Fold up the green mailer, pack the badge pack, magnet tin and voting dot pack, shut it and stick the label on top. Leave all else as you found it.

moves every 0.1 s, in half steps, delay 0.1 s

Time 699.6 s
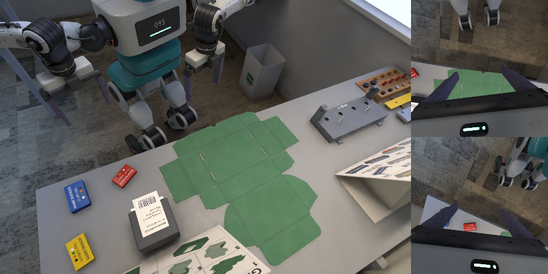C557 R412648366500600500572500570128e343598388 L505649397500600500571500570128e537594465

hold
R500496500 L500496500
R500486500e500486500 L500488500e500486500
R500474500e500474500 L500474500e500472500
R500464500e500464500 L500462500e500464500
R500454500e502458500 L500454500e498460500
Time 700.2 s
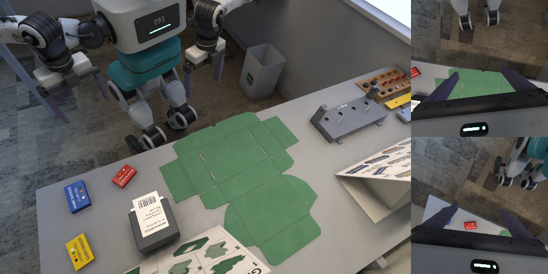C557 R412644365500600500572500570128e343595388 L505645397500600500571500570128e537590465

R500452500e502456502 L500454500e498458500
R500458500e500460502 L500458500e500460500
R500462500e500460500 L500460500e500462500
R500462500e500460500 L500460500e500460500
R500460500e500460500 L500460500e500460500
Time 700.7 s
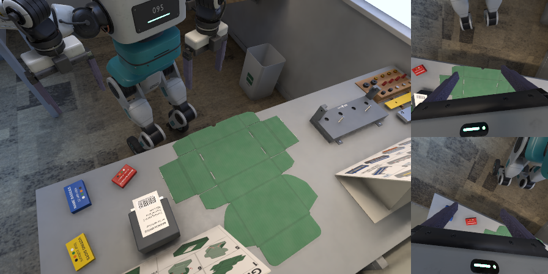C557 R412631365500600500572500570128e343583389 L505633397500600500571500570128e536579465

R500462500e500462500 L500462500e500462500
R500462500e500462500 L500462500e500462500
R500462500e500462500 L500462500e500462500
R500462500e500462500 L500462500e500462500
R500464500e500464500 L500464500e502462500
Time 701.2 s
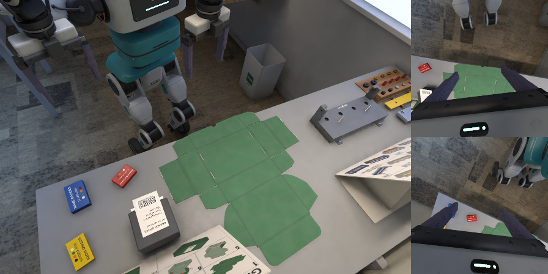C557 R412621366500600500572500570128e343573389 L505622397500600500571500570128e536569465

R500462500e500462500 L500464500e502462500
R500462500e500462500 L500462500e500460500
R500464500e500464500 L500464500e500462500
R500472500e498468498 L500472500e502466500
R500486500e498480498 L500484500e504478500
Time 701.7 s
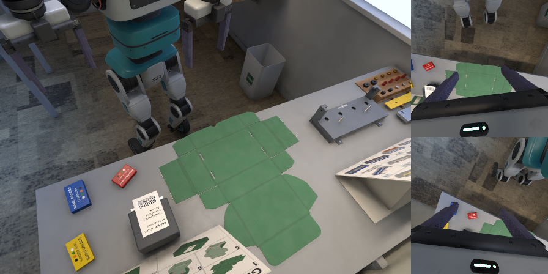C557 R412610366500600500572500570128e343561388 L505611397500600500571500570128e536556465

R500496500
hold
L500500500
hold
hold
B504500502
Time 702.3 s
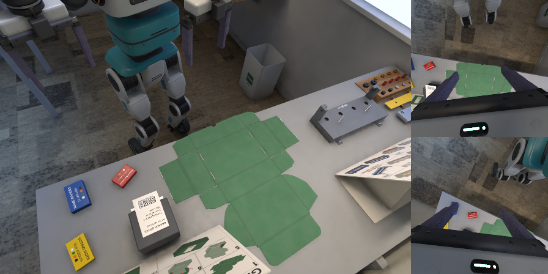C557 R412610366500600500572500570128e343560388 L505611398500600500571500570128e537555465

B514500506
B529500513
B543501519
B553501523
R504500498 B557501525
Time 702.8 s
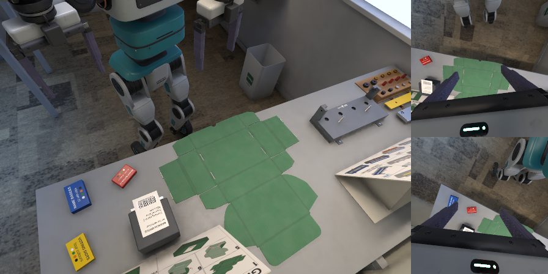C557 R428610355500600500568500573128e361560371 L519611391500600500568500573128e550555458

L502500500 B556501525
B550501523
B540501518
L496498502 B527501512
B512500506
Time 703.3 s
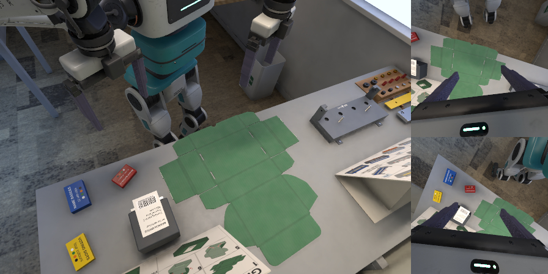C557 R459610335500600500562500578128e388559348 L547611379499600500562500579128e570555450

B502500495
B499500479
R496500500 B499500462
L500502496 B500500449
B500500439
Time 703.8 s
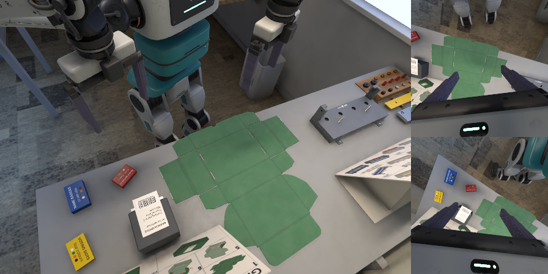C557 R450609336500600500568500573128e378560357 L542611373500600500568500574128e569555439

B501500434
R498498502 B501500433
B500500437
R500500500 B500500446
B500500459
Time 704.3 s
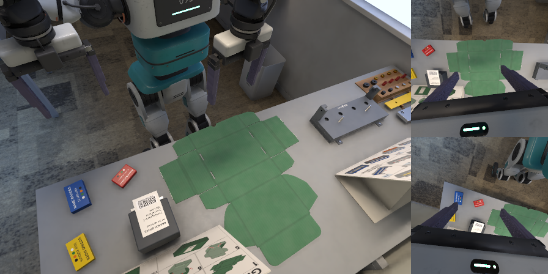C557 R424609343500600500582500557128e360560377 L521611358500600500582500557128e564555419

R502500500 B500500474
hold
R504500500 L502498502
hold
R500500500 L502500500
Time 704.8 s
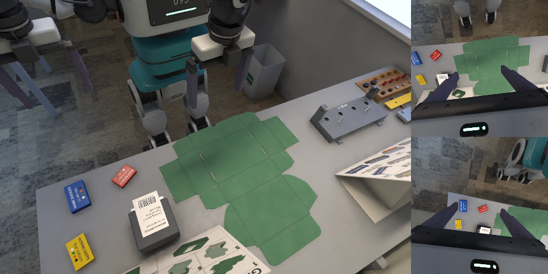C557 R415609347500600500587500549128e354560386 L513611354500600500587500550128e560555411

hold
hold
hold
hold
L500500496498500500500
L501504490496502500500
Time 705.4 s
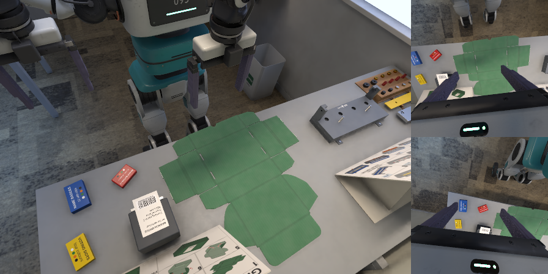C557 R415609347500600500587500549128e354560386 L513611354500600500587500550128e561555411

L503506482492504501500
L504508470486506501500
L505510460480510501500
L507510451476512500500
L508508443472514498500
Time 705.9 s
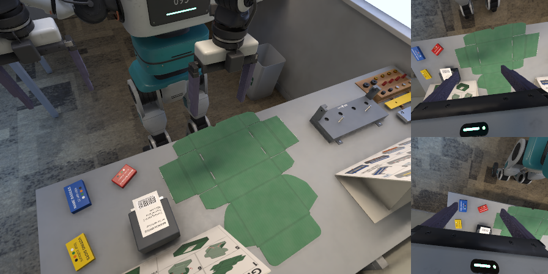C557 R415609347500600500587500549128e354560386 L515613344499599485590508543128e563557411

L507506433468518498500
L507502427464522499500
L507494423460526497500
L504486419453530493500
L500476418449532492500
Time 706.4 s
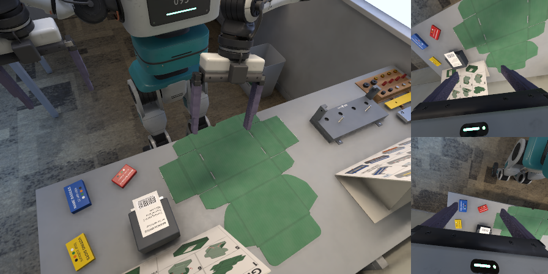C557 R415609347500600500587500549128e354560386 L516613327495590456597515520128e567561413

L494466422447534490500
L489454427443538486500
L483442437439540484500
L478432451437540482500
L476424468436540480500
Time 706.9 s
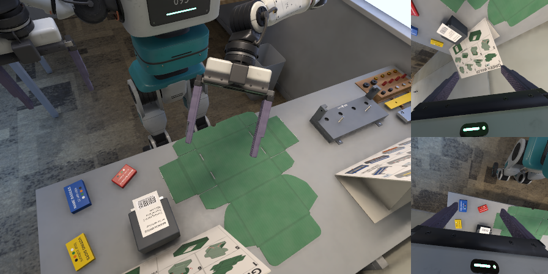C557 R415609347500600500587500549128e354560386 L513601307482557420598503480128e575568416

L471420486436540480500
L468422506439540482500e536532529
L466428527441540482500e534534530
L463438547444540480500e534532534
L464452563448540478500e533530536
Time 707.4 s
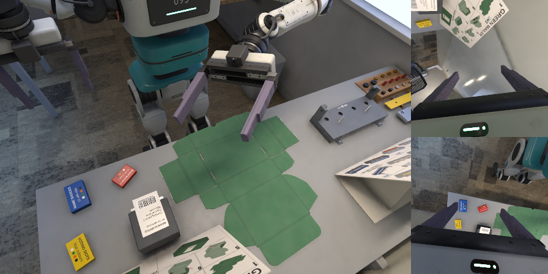C557 R415609347500600500587500549128e354560386 L505581308455513412581465453128e584575423

L463470575452540477500e528530534
L464492587458540475500
L467518597466542468500
L471540602469542464500e527524542
L475564606475542462500e523530538
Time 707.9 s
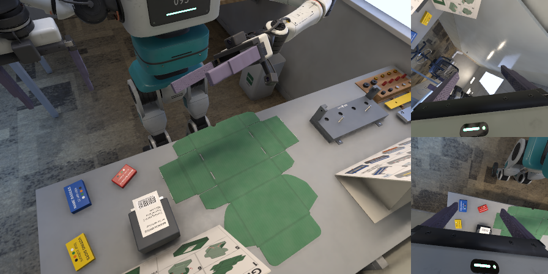C557 R415609347500600500587500549128e354560386 L495580334422498437543425449128e594583436

L485588605483540457500e521526539
Re500502500 L499604604487538453500e519520541
L513618599490536451500e515516541
L529626594496532448500e515514541
L544632589500528446500e513516541
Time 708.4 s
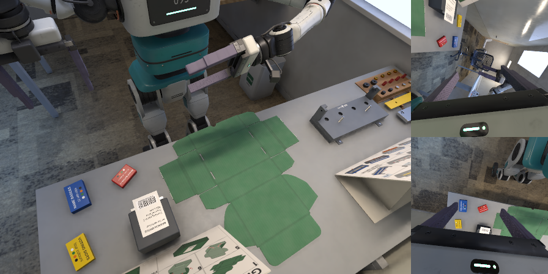C557 R415610347500600500587500549128e354560386 L496609363411531465488412453128e599589447

L560632580502524446500e511510537
L573626573504520446500e509508535
L585618568508516445500e509508535
L593606562510512447500e506506532
L596596557510510449500e504508528
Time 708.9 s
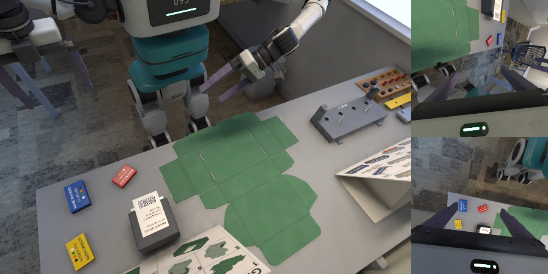C557 R415610347500600500587500549128e354560386 L517643383433572482440433456128e602592458

L600582551509508451500e504506530
L599570545509504455500e502504524
L595556541509500457500e502502522
L587544538509500461500e501502518
L581534532508498465500e501506520
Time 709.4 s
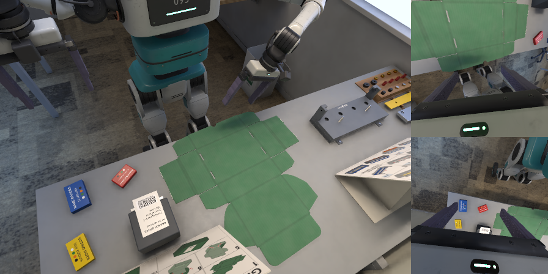C557 R415609347500600500587500549128e354560386 L541660394464593490418464455128e603594465

L572526527506498470500
L560518524506498475500
L550512521505498480500
L539508515503498484500
L527506510503500490500
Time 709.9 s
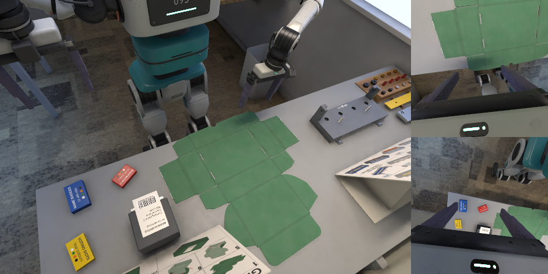C557 R415609347500600500587500549128e354560386 L559665401489599494413488452128e603594471

L512504505502500494500
L504500502
hold
hold
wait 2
R502504494500502498500
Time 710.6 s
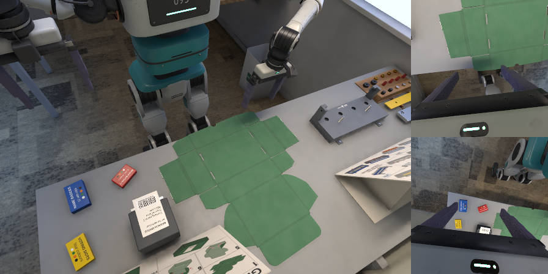C557 R415609347500600500587500549128e354560386 L561666402492600495413490452128e603593471

R505512488498506496500
R509520479496510496500
R512528471494514494500
R515536463493518492500
R521544454493520488500e499530482
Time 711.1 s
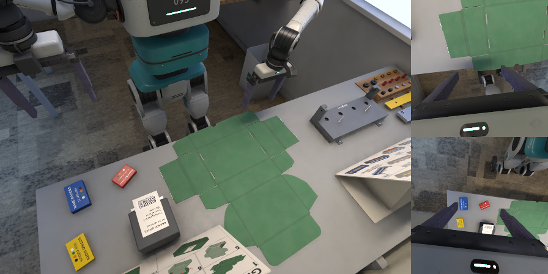C557 R418616340505600496592497540128e353563384 L561666402492600495413490452128e603593471

R526552448491524487500e498538478
R530558446489526487500e500542476
R536564443489528485500e502544476
R546572441489528481500e502550476
R554578442488528479500e506552473
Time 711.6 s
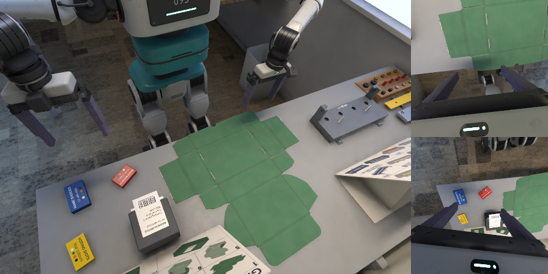C557 R427633325516598485598486516128e354576376 L561666402492600495413490452128e603594471

R562580447488526477500e510552471
R573582453488524475500
R585578460486520473500
R596570469484514471500
R602550475480504469500e520546476
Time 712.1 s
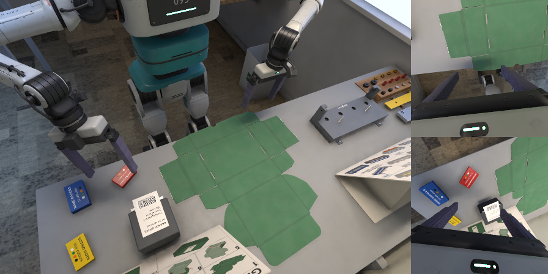C557 R448655313534589470593464500128e358593368 L561666402492600495413490452128e603593471

R605524478472492470500e519532481
R605488480460480471500e513522487
R601456485450468475500e509510489
R593420489436456480500e508500493 L500500500
R584392502425448485500e500490500
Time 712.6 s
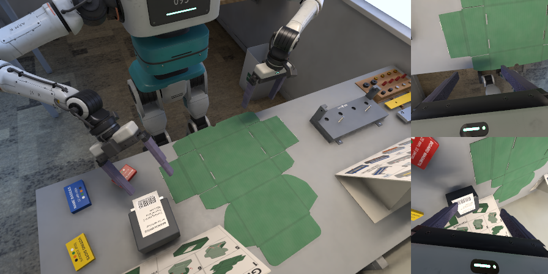C557 R473652308559565453581450531128e362599364 L561666402492600495413490452128e603593471

R574372519413442492500e490480507
R563362538404440499500e491474509
R554364560400438503500e487468511
R546376585398438507500
R540398605398440507500
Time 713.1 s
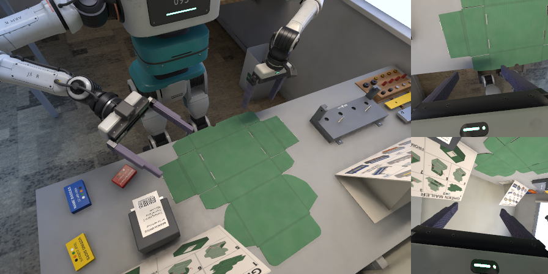C557 R492614321590519461536516592128e359592367 L561666402492600495413490452128e603594471

R535426622404440507500
R529456632412438506500
R526484637422436508500
R518516635435434511500
R509546630445434516500
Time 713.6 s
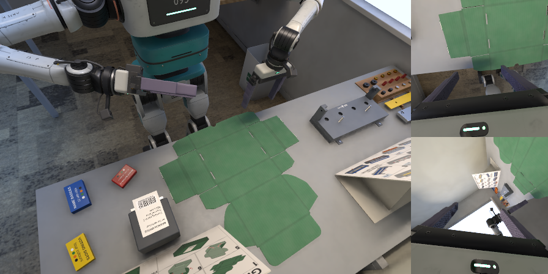C557 R500605357599513509484581556128e360591366 L561666402492600495413490452128e603594471

R500570616455436521500
R491588599464440527500
R481600578468446532500
R476608556469452538500
R470610532469458540500
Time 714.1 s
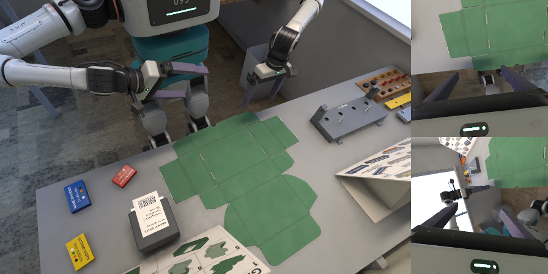C557 R497627381578543546447584510128e368595357 L561666402492600495413490452128e603594471

R467604508469466542500
R465596490467474540500
R468586474465480539500e560510468
R471574462465484537500e558512472
R476560452464488533500e554504474
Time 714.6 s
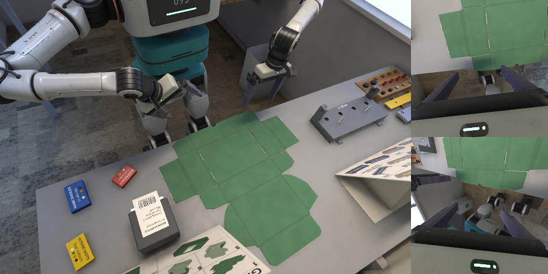C557 R489653380541581543422555470128e384598346 L561666402492600495413490452128e603594471

R480548447466492528500e549500478
R482538447468496526500e545504483
R486528451471498522500e543504487
R491518455473500518500e537502489
R493512460477500514500
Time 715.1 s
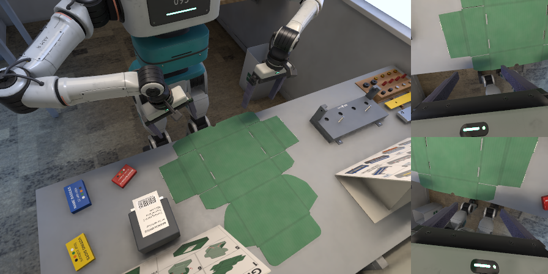C557 R484664366516597518414523454128e398600341 L561666402492600495413490452128e603594471

R496508468481500511500
R496504476486500507500
R499502484492500505500
R499502492496500502500
hold
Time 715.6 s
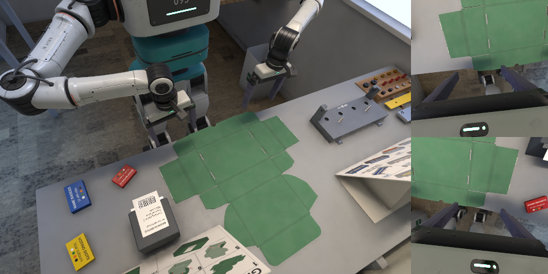C557 R483666359508600505413510452128e403599339 L561666402492600495413490452128e603593471

hold
R500538500500500500460 L500538500500500500460
R500574500500500500460 L500576500500500500460
R500576500500500500460 L500578500502500500460
R500556500 L500558500500500500460
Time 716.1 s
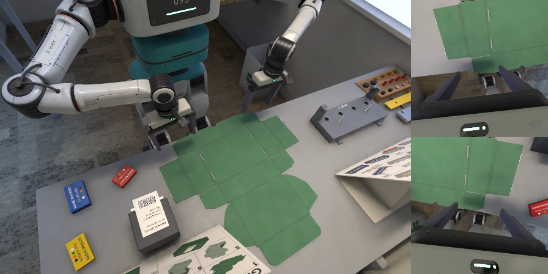C557 R483676358508600505413509452128e404603339 L561676402492600496413491452105e603597470

R498530502498500498460 L500530500500500500460
R500510500498500498460 L500510500500500500460
R500502500500500500460 L500500498498500500460
R500500500500500500476 L500500500498500500474
R500498500500500500500 L500498500500500500500
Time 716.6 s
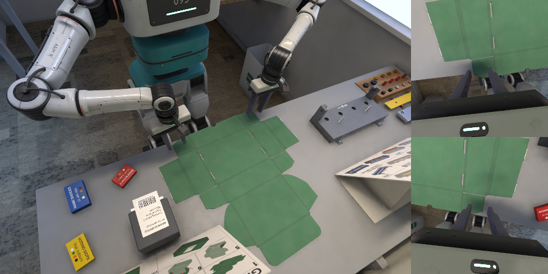C557 R483682359509600504413510451045e404606340 L561682402491600495413490452048e603600470

hold
R500500500 L500500500
hold
hold
hold
R504518500 L504516498
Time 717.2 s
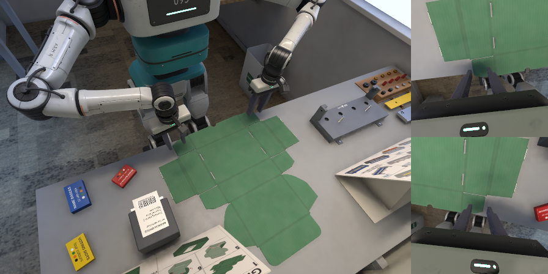C557 R483682359509600504413510452045e404606340 L561682402491600496413490452045e603600469

R508534497 L508532497
R506534498 L506534498
R504522498 L502524500
R500512500 L500512500
L500504500
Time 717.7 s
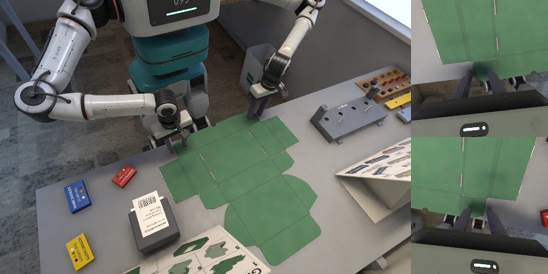C557 R484688358508600505413510452045e405609341 L562688402491600496413490452045e602602469

hold
hold
R500504500 L502504500
R500506500 L502508500
hold
hold
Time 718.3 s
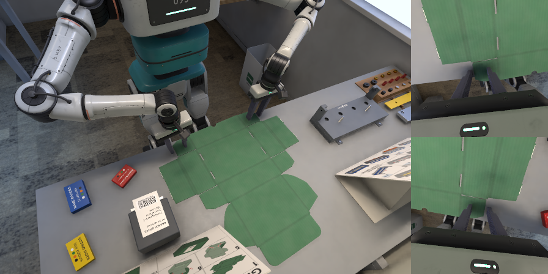C557 R484689358509600504413509451045e405609341 L562689402492600496413491452045e602602469

R508506505 L492506495
R515504509 L485506491
R517500509 L485502489
R510494505502500500500 L487496491498500502500
R508472503495500508500 L487472493504500494500
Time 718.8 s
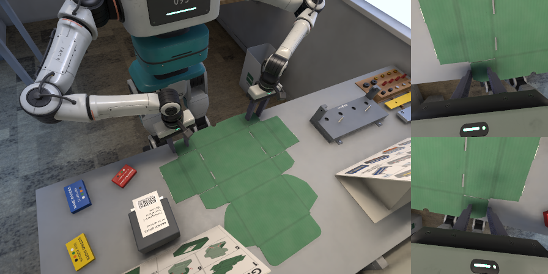C557 R485689359507600504413508451046e408610341 L561689401493600497413492451046e602603467

R517450509489500519500 L481450489511500481500
R529446516482500531500 L471448484518502469500
R533458518478500536500 L467460482520502465500
R517488509493500509500 L485488491505500490500
R496518496512500477500 L506518502488500523500
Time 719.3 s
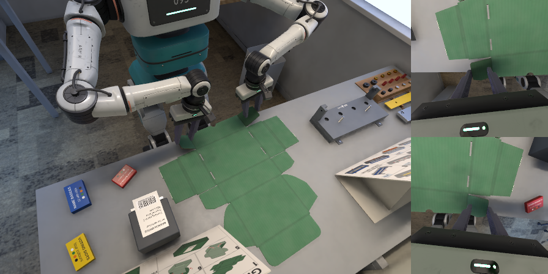C557 R489678361483598491414481453046e431606339 L557678399516598510414519452046e597601446

R487536491523500460500 L513534507477502540500
R487538491523498458500 L513538507477502540500
R479528487516498469500 L523528512482500529500
R471518482509500481500 L531518518489500517500
R477514488505500492500 L523516512495500508500
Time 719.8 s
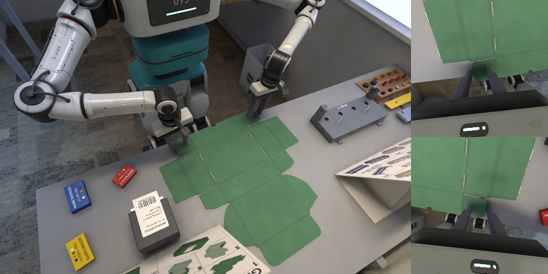C557 R484685358510599505413512451045e405609341 L562686402490599495413489452045e602602469

R496514498504500496500 L504516502496500506500
R517510509e516504497 L483510489
R531500518502500496500e524502494 L469498482498500504500
R531472518512500477500 L465474482488500523500
R525448514523500460500 L473446486477500542500
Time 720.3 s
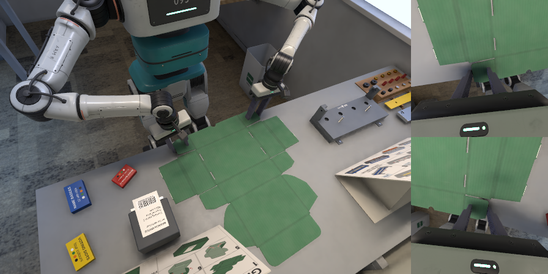C557 R486686360520597511415523453046e399609342 L560686400480597490415477452046e602602474

R536436522527500452500 L463436481473500546500
R544446525523500458500 L456446475477500542500
R548462525516500471500 L454462471482500529500
R550478529511500481500 L452478471489500519500
R552496528507500487500 L448496472493500513500e502508476
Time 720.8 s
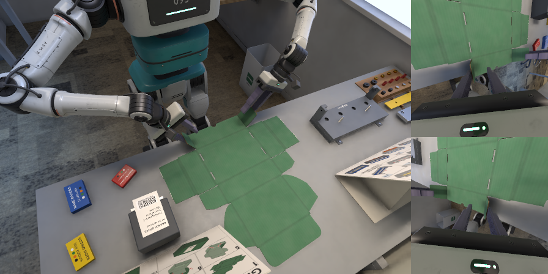C557 R497673365548584526427555459045e389608346 L550674395452583473427445459045e602600483

R550512527505500492500 L450512471495500508500
R548518529504500494500e540522493 L450518471496500506500
R548520529504500494500e540518493 L452522473498500506500
R535526520e532520498 L464526478
R521532513 L479530487
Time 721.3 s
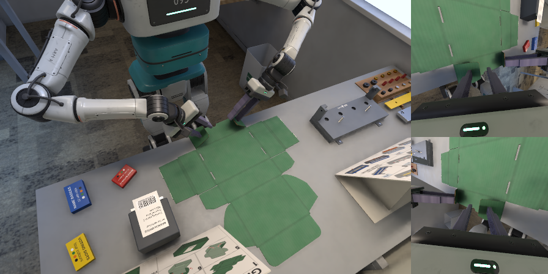C557 R510677373554579530431562462045e399614344 L536677387446579471431439461045e602604474

R510528505 L490528495
R504522502 L496522498
R500512500 L498512500
hold
L500506502500500500500
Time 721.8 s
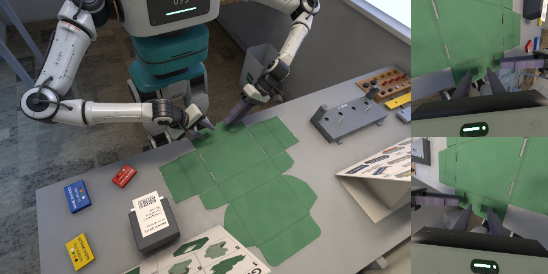C557 R512682374554579530431562462045e402618345 L534682386446579470431438462045e601608471

hold
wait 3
R496502498 L502504502
R483486491 L515486509
R469468482496502502500 L531468518500498496500
R461462481477510510500 L540462523496490474500
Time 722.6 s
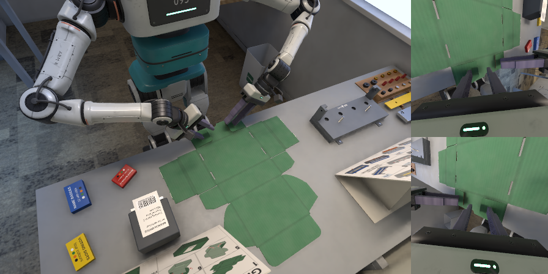C557 R510680372554579530431562462045e398615345 L536680387446579470431439462045e602605475

R461470481455518519490 L538470525495482452489
R465488480442518526500 L534488522493484436500
R469504480436514533479 L533504518495488428479
R470510478434510537500 L535512516497490426500
R473508480438510534500 L533510514497490430500
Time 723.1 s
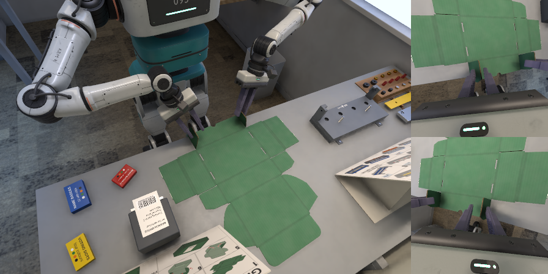C557 R500676368539592489417529452028e407613342 L545676393489592462415472455024e602603473

R483502487459506521500 L519504507497492456500
R494500494485502509476 L506500502499496484476
R498500500
hold
hold
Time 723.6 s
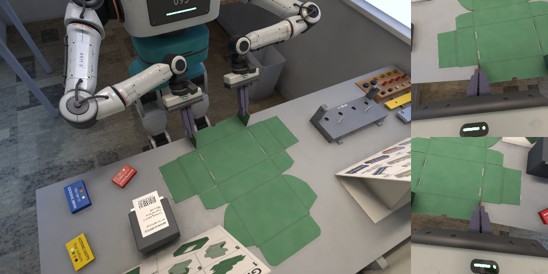C557 R497677365523589461413501451002e426616342 L549677395522589460413499451002e599610460

R498500498502500502500 L504502500504500500500
R501498490515500511500e497478492 L508498493519500507500
R507492481532500522500 L513494487535500518500
R510492473548500531500 L519494479552498526500
R512492469559500536500 L522494474562498530500
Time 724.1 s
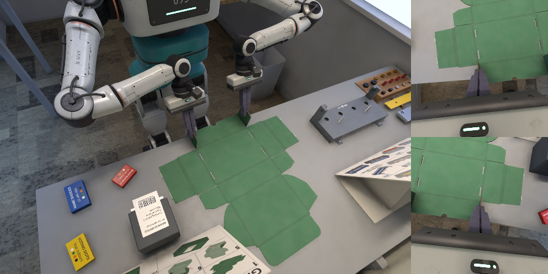C557 R498676364516595472413501451002e425612340 L550676393515595471412499452002e600606458

R514496469559500536500 L522500472562500532500
R512502469553500534500 L520504474556500528500
R512504473546500529500 L518506477550500525500
R510506475540500525500 L517508481544502521500
R509508479536498524500 L515510483539502519500
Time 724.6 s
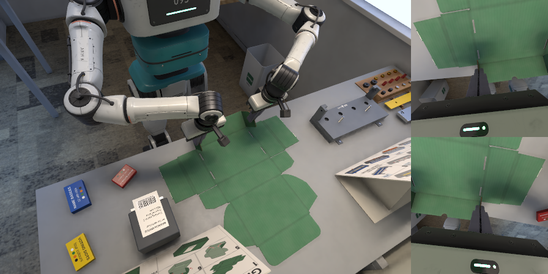C557 R502674356487596525412501452002e435609340 L554674385485596524413499451002e593603438

R505506484527498518534 L511508487531500514534
R501504492
hold
L502504502500502498500
hold
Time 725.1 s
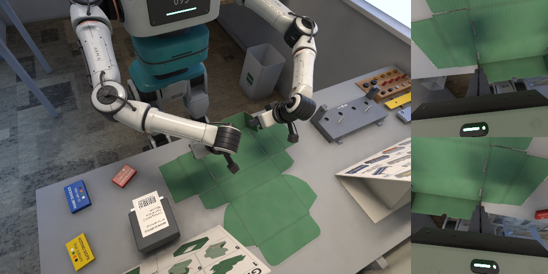C557 R503675353476587544412500452014e447610344 L556675383475587543413500451016e585606426

hold
R500500500500500500500
hold
R497484482496500496500 L518482495494500496500
R490452449487500489500 L549452482483500493500
